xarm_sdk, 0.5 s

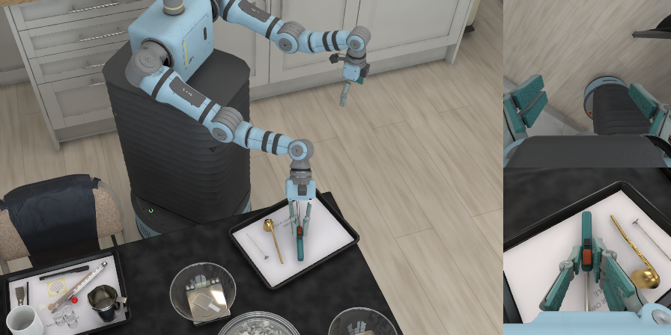R 622 -341 38, 31 -62 -72, -90 -44 0, 17. L 553 212 87, 0 0 -100, 0 -100 0, 120. Camera 964 -1294 1490, -30 58 -76, 89 46 0
right.set_servo_cartesian([622.4, -341.0, 38.2, -179.9, -43.8, -63.7])
right.set_gripper_position(122)
left.set_servo_cartesian([553.0, 211.9, 87.3, -179.9, 0.1, 0.0])
left.set_gripper_position(850)

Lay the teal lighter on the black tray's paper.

right.set_servo_cartesian([622.5, -340.9, 34.1, -179.9, -44.0, -63.8])
right.set_gripper_position(272)
left.set_servo_cartesian([552.8, 212.0, 87.0, -180.0, 0.1, 0.0])
